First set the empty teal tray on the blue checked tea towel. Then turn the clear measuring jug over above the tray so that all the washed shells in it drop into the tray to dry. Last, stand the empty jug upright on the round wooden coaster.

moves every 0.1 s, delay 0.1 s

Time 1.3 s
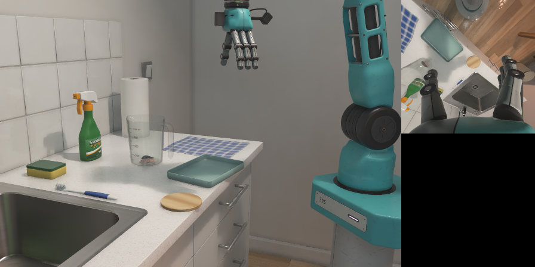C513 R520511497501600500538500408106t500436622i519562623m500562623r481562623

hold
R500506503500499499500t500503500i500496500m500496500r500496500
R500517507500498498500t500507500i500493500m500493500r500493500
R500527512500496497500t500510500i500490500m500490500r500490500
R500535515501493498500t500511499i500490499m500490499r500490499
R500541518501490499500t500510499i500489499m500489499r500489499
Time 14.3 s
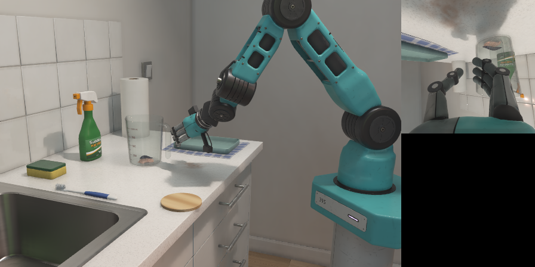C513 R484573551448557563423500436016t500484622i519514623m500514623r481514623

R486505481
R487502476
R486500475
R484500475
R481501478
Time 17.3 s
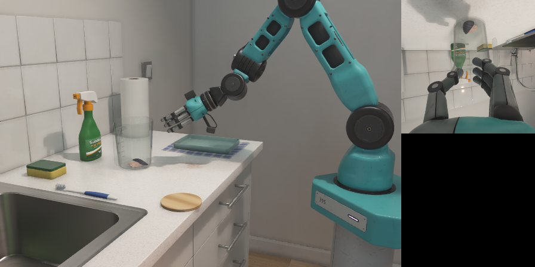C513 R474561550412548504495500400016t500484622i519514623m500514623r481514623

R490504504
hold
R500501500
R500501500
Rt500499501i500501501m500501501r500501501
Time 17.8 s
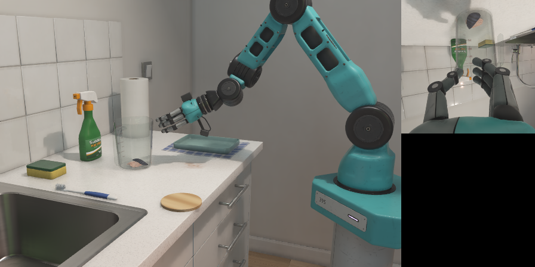C513 R470562552410544503497500400016t500484622i519514623m500514623r481514623

Rt500488503i500513504m500513504r500513504
Rt500461502i500538503m500538503r500539503
Rt500440491i500560492m500560492r500560492
Rt500437479i500562479m500562479r500562479
Rt500450473i500543478m500543478
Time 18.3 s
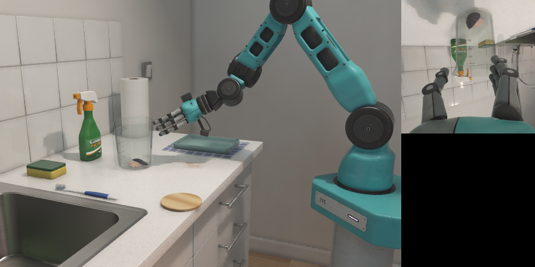C513 R470562552410544503497500400096t500446625i519557625m500558625r481558625

Ri500525481m500525481r500525481
Rt500484485i500513488m500513488r500513488
hold
R499501499t500498498i500499501m500499500r500499501
R491506492t500504504i500493506m500494506r500493506
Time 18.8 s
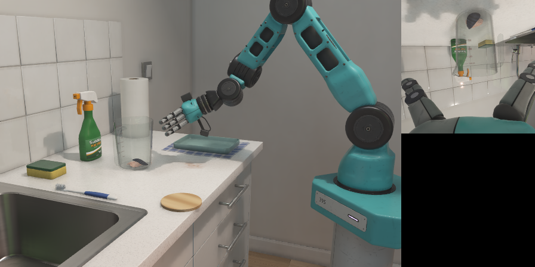C513 R470562552410544503497500400106t500408600i519593602m500593602r481593602

R483512486t500508507i500489508m500490508r500489509
R475517486t500510509i500488509m500490507r500491506
R471519491t500510509i500489508m500488508
R473518496t500509508i500495504m500495503
R477515499i500496503m500496503r500497501
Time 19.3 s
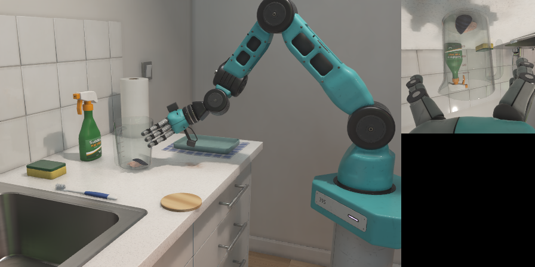C513 R459570546410544503497500400106t500417609i519578614m500578613r481580613

R482512500t500503502i500497501m500497502r500497502
R488509500i500498501m500499501r500498502
R494504500t500504503i500497502m500497502r500497502
Rt500502501i500500501m500499501r500498501
Rt500503502i500499501m500498501r500497502
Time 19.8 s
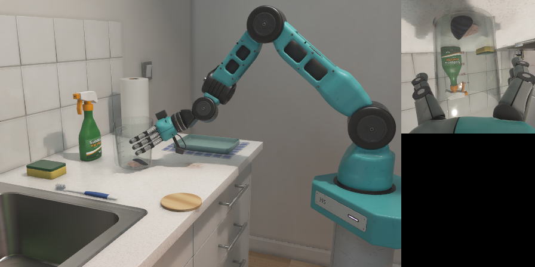C513 R451575546410544503497500400106t500423613i519574616m500575615r481577614

Rt500501500i500501499m500499500
Rt500501501i500497502m500498501r500499501
Rt500504503i500494504m500495503r500496503
Rt500508505i500490506m500492505r500493504
Rt500511506i500488505m500490506r500490506
Rt500499499i500487504m500490505r500489506
Ri500489502m500490503r500489504
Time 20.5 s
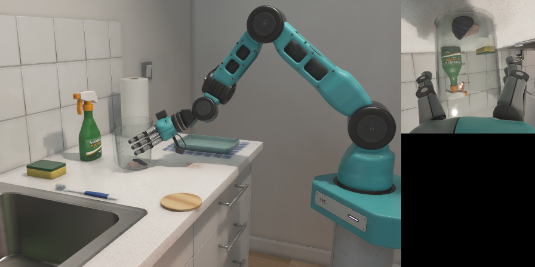C513 R451575546410544503497500400106t500430618i519566621m500567620r481569619

Rm500492502r500501500
Ri500495500m500494500r500504498
Ri500497500m500495500
Rt500502501m500498500r500494502
Rt500511506i500495502m500495502r500488505
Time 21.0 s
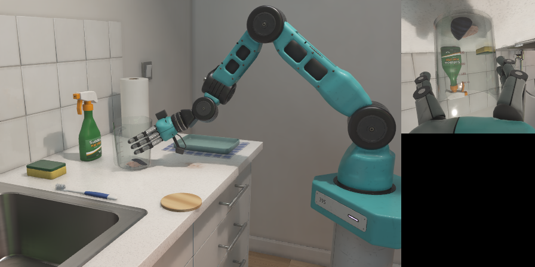C513 R451575546410544503497500400106t500426615i519554623m500556623r481566621

Rt500520509i500490502m500490503r500483506
R500499500t500530510i500481500m500481501r500478502
R500495500t500527509m500480501
R500490500t500527509i500483500
R500484500i500485500m500483501r500485501
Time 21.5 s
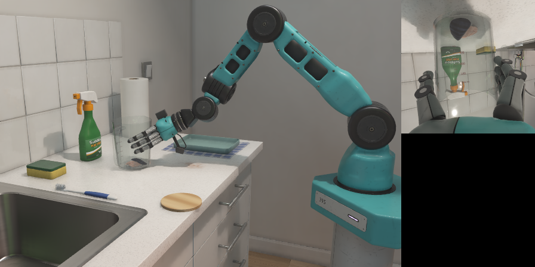C513 R452574546410544503497500400106t500430618i519549623m500553623r481556624

R500481500i500489501m500486501
R500481500
R500483500
R500490500
hold
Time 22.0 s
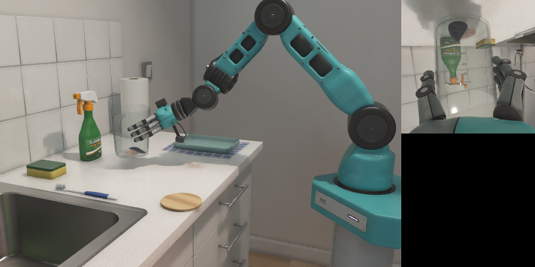C513 R452565546410544503497500400105t500431619i519546624m500551623r481554623

hold
R502497503497504499500t500525508r500485502
R504495507494509498500
R506494510491513498500
R508494513489517497500
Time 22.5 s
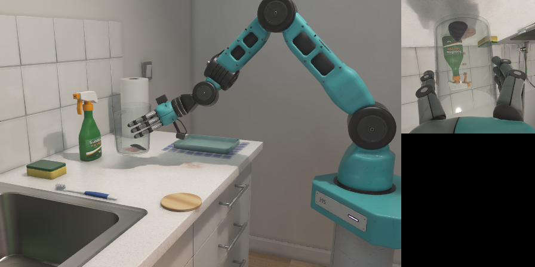C513 R452563548411546507490496401105t500431619i519546624m500551623r481554623

R510493515487520497500
R510493517486522497500
R510494518486523499500t500524508
R510495518486523500500
R510495519487523501500
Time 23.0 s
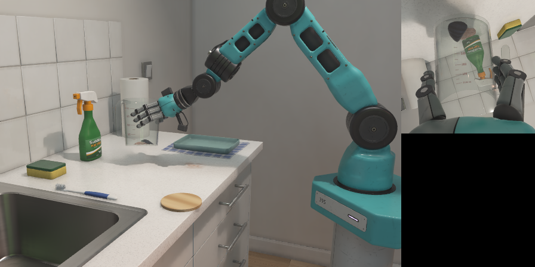C513 R458560557420553527454474415105t500431619i519546624m500551623r481554623

R509495519487523502500t500523508r500484503
R509497520487523504500
R509498520487522505500
R509499521487522506500
R510499521488523507500
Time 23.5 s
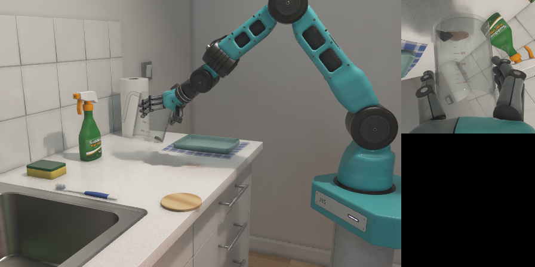C513 R464558568432558545427453451105t500431619i519546624m500550623r481554623

R510500521488523508500t500522508
R509500521489522510500
R510501522490522511500
R510502521490521512500
R510504521490520514500t500524505i500499501m500497501r500493500
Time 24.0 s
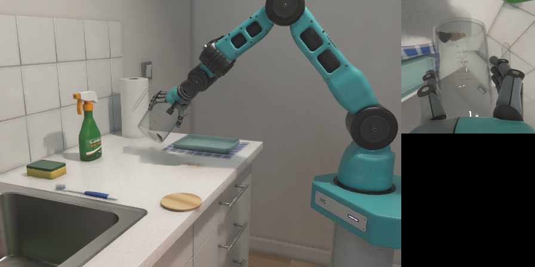C513 R469558580445559559425434496087t500440623i519539624m500542624r481545625

R511504521490520516500t500499497i500516499m500514499r500512498
R509503515493515513500
R504502506497507507500t500491495r500512498
hold
Rt500497498
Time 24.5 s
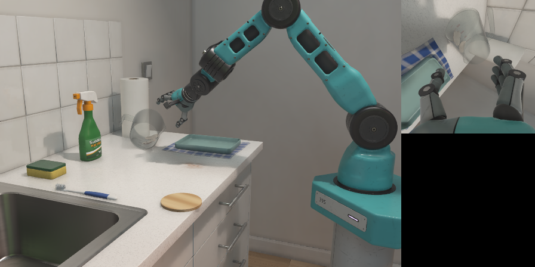C513 R474560589450556566446420526087t500448624i519551624m500551624r481551624

R500500500
R500500500500500500500
hold
hold
hold
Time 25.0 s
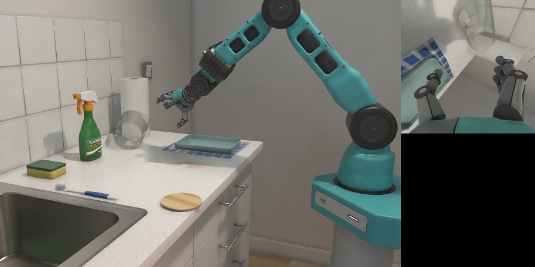C513 R474560589450555566446420526091t500446622i519552623m500552623r481553623

hold
hold
R490499507496498498500t500497500i500503500m500503500r500503500
R479498514492495496500t500494500i500506500m500507500r500506500
R474499518488491493500t500493501i500507500m500510500r500507500
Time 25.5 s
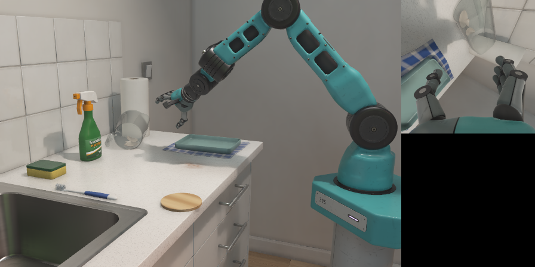C513 R472560590450558564445421527093t500445622i519553623m500553623r481553623

R471501518487486490500t500492499i500511498m500511498r500510498
R472502519488481489500t500489496i500511496m500510496r500511496
R475503517491478491500t500487493i500512494m500510494r500512494
R477503517494476493500t500486492i500512493m500511493r500513493
R479505513497476495500t500489493i500509494m500509494r500510494
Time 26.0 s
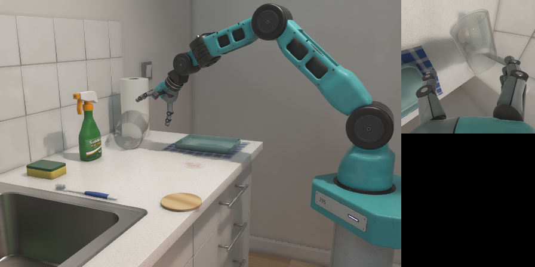C513 R457561599447577535425438524106t500433620i519567620m500568620r481567620

R481507512500479497500r500506496
R483509510502482499500
R485510507502487500500
R488511505501492500500
R493507502
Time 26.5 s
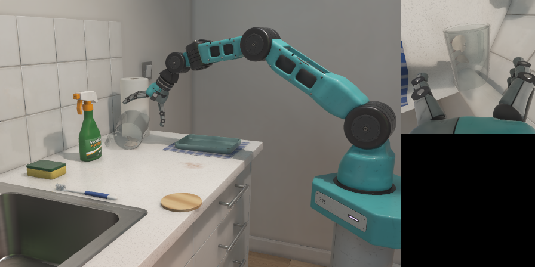C513 R447565605443581515418443495106t500423613i519576615m500576615r481576615

R498502501
hold
hold
R496505500t500500501i500499501m500498501r500498502
R492511499t500499500i500501500m500499500r500499501
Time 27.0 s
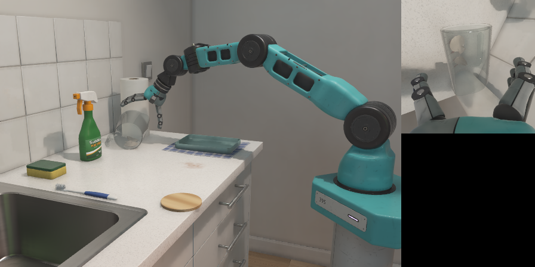C513 R445566606443581514418443492106t500422613i519576614m500576614r481577614

R490516499t500505503i500497502m500497502r500496502
R489516500t500502501i500499501m500500501r500498501
R489515500t500504502i500498501m500501499r500497501
R491513501t500509505i500495503m500498501r500495503
R494510501t500499500i500499501m500499501r500501500
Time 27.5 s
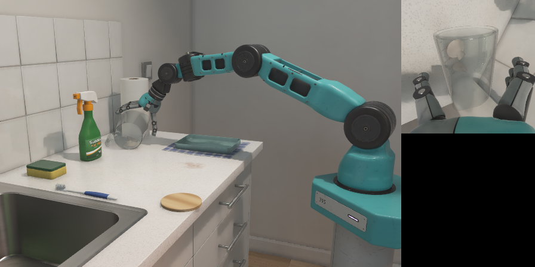C513 R440574605443581513418443493106t500424614i519575616m500575616r481573616

R496507501t500504503i500496502m500496503r500498501
R497503501t500497499i500501500m500500501r500502499
hold
R500500500i500502499r500502499
Rt500499499
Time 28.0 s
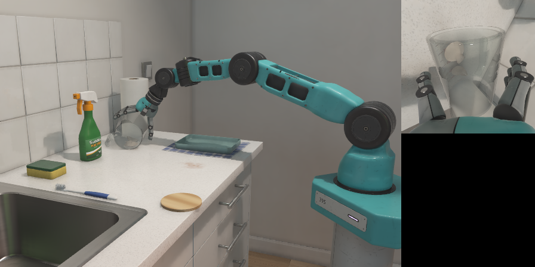C513 R438577606443581514418443493106t500425616i519574617m500574617r481573617

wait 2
Rt500505503i500497502m500495503r500498502
Rt500508505i500493504m500492505r500495504
Rt500511506i500490506m500489506r500491505
Rt500513504i500489505m500488504r500489505
Rt500512503i500488504m500487503r500488504
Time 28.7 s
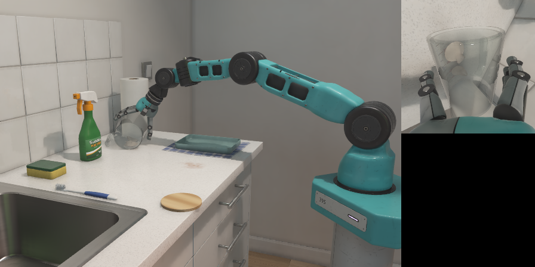C513 R438577606443581514418443493106t500433620i519567621m500566621r481568621

Rt500507501i500489502m500489501r500488502
Ri500494500m500495500r500494500
Rt500493498i500495500m500501500r500500499
Rt500494499i500499501m500498501r500499501
Rt500504503i500494502m500492502r500493503
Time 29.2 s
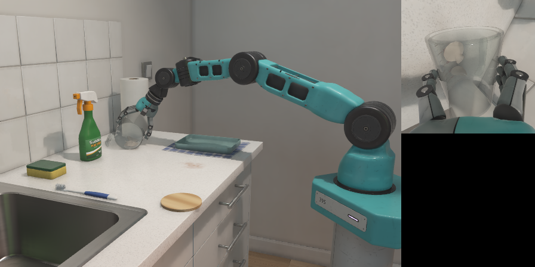C513 R438577606442581514418443493105t500437621i519556623m500558623r481558622

Rt500517506i500489503m500486503r500487504
Rt500520506i500487503m500486503r500487503
Rt500523506i500484501m500483501r500484501
Ri500485501r500484501
hold
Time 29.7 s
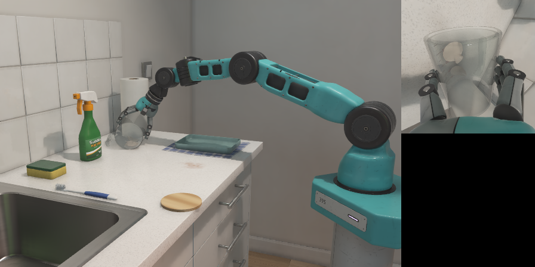C513 R438576606442580514418443492100t500439622i519553624m500553624r481554624

Ri500487501m500485501r500486501
Rm500486501
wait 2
R501499499501499500500
R501494498502499500500
R502489495504500500500
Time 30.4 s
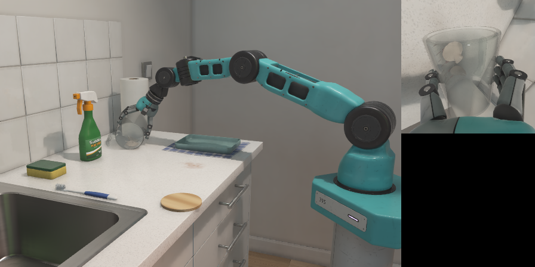C513 R438576606442580514418443491100t500438622i519552624m500552623r481553623

R503486493506500500500
R503485492507500500500
R503488492507501501500
R503490492507500501500
R503493494505500500500
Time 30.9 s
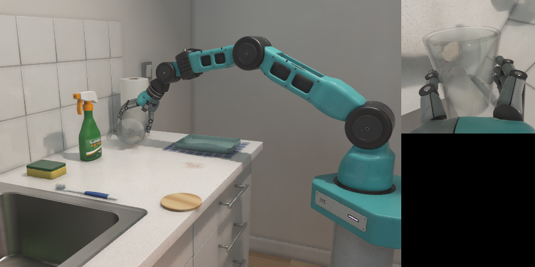C513 R440570602442578523419444485100t500438622i519552624m500552623r481553623

R502496497503500500500
hold
hold
hold
R507498498500505501500
R514496495501510503500
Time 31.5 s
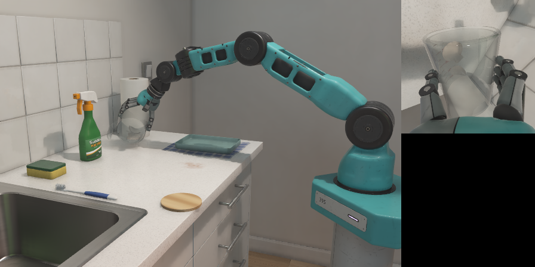C513 R440568601442577526419444483099t500438622i519552624m500552623r481553623

R519493492502514505500
R524494491502517505500
R527493489503520506500
R527494489504522506500t500522506m500486502
R526495489505523506500
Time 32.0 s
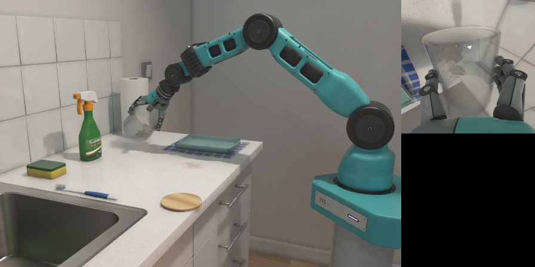C513 R452566597445571544422437503099t500438622i519552624m500552623r481553623

R524496490505523505500
R521496491506523505500
R520497492506523504500
R518499494507523503500
R516500495507523503500
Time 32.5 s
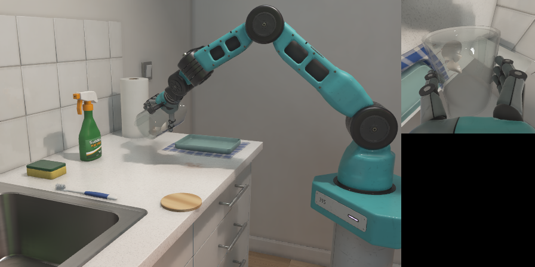C513 R465563592463560571436429527100t500437622i519551624m500551623r481552623

R513501495507523502500
R512501496507523502500
R510503497504519506500
R510504499501513510500
R510504502497507514500
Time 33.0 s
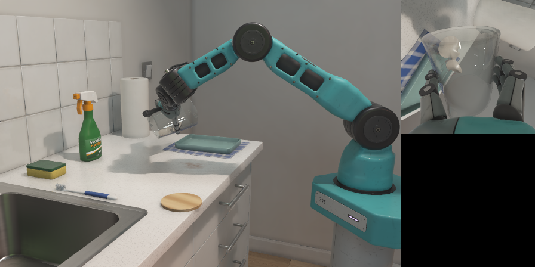C513 R473563590492550586455421541100t500437622i519551624m500551623r481552623

R509503503494503516500
R509502503494500515500
R508501503495500513500
R507500503495500511500
R506499502496500510500
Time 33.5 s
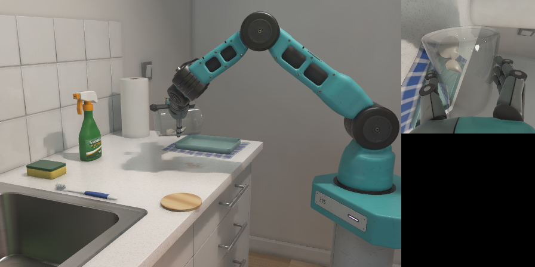C513 R478564592484553583480416550100t500437622i519551624m500551623r481552623

R507498502497500509500
R507498502496499509500
R507497503496500509500
R508496503496500509500
R507497502497500510500
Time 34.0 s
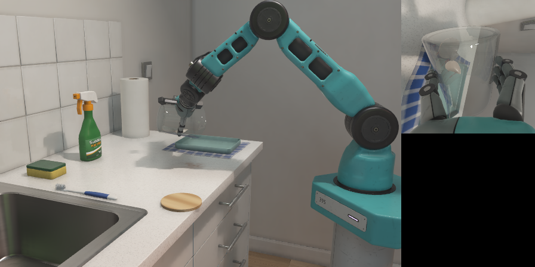C513 R481564593474555579496417556100t500437622i519551624m500551623r481552623

R508496503497500510500
R508496503496500509500
R508495503496500509500
R508496503497500509500
R509496503497500509500
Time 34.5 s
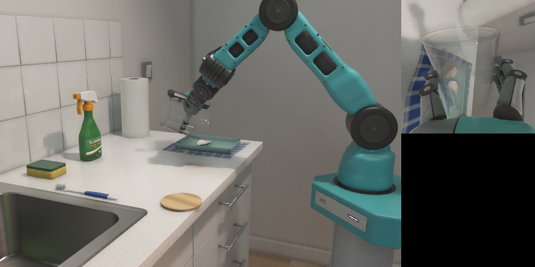C513 R485562594464554576510422561099t500437622i519551624m500551623r481552623

R509496503496500510500
R509496504496500510500
R510497504496500511500
R511496504496500512500
R512497505495500512500
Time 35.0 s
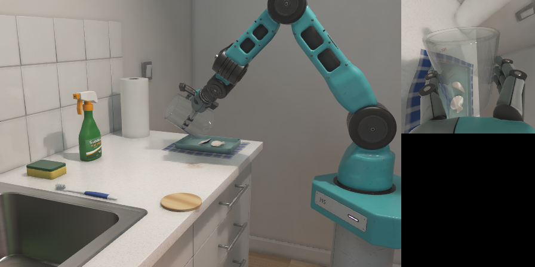C513 R490560596453551572525429566099t500437622i519551624m500551623r481552623

R512498505495500512500
R511499504496500511500
R508499503498499508500t500522505i500490501m500488501
R505499502499500504500
hold
